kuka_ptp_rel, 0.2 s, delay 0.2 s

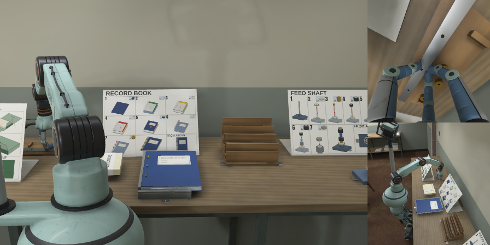R joints -25 62 55 -2 59 28, 598 290 28, 0 1 -100, 100 -3 0, 9, tips 0 -24 146, 5 3 146, -7 3 146. Torso joints 312. Base. Camera -915 -233 683, 94 -5 -34, -5 -100 1

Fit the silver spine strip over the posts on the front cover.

PTP_REL {A1 0.79, A2 -3.72, A3 4.46, A4 0.82, A5 -1.10, A6 2.80}
GRIP(0.2)
